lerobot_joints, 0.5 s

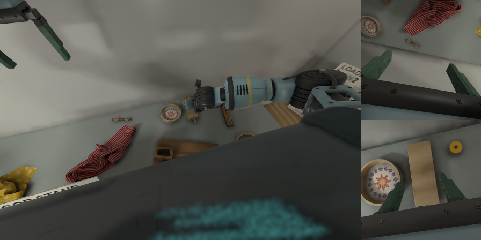R joints 94 44 -99 109 -141 65 78, 536 -195 67, 52 1 -85, 3 -100 0, 69. L joints 124 37 -74 84 99 -115 51, 518 235 417, 0 0 -100, 0 100 0, 110. Torso joints 457. Base. Head -16 57. Camera 150 -19 580, 52 -15 -84, -28 -96 0
{"right_j1.pos": 93.6, "right_j2.pos": 43.8, "right_j3.pos": -99.4, "right_j4.pos": 109.0, "right_j5.pos": -141.0, "right_j6.pos": 65.1, "right_j7.pos": 78.2, "right_grip.pos": 63, "left_j1.pos": 124.1, "left_j2.pos": 37.1, "left_j3.pos": -74.0, "left_j4.pos": 84.0, "left_j5.pos": 99.4, "left_j6.pos": -115.0, "left_j7.pos": 50.6, "left_grip.pos": 100, "t1.pos": 457.1, "forward.pos": 0.0, "left.pos": 0.0, "turn_left.pos": 0.0, "pan.pos": -16.1, "tilt.pos": 57.1}

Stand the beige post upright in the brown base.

{"right_j1.pos": 92.4, "right_j2.pos": 42.5, "right_j3.pos": -99.1, "right_j4.pos": 107.7, "right_j5.pos": -142.9, "right_j6.pos": 66.5, "right_j7.pos": 81.5, "right_grip.pos": 63, "left_j1.pos": 124.1, "left_j2.pos": 37.1, "left_j3.pos": -74.0, "left_j4.pos": 84.0, "left_j5.pos": 99.4, "left_j6.pos": -115.0, "left_j7.pos": 50.6, "left_grip.pos": 100, "t1.pos": 456.6, "forward.pos": -0.1, "left.pos": 0.0, "turn_left.pos": 0.0, "pan.pos": -16.0, "tilt.pos": 57.1}
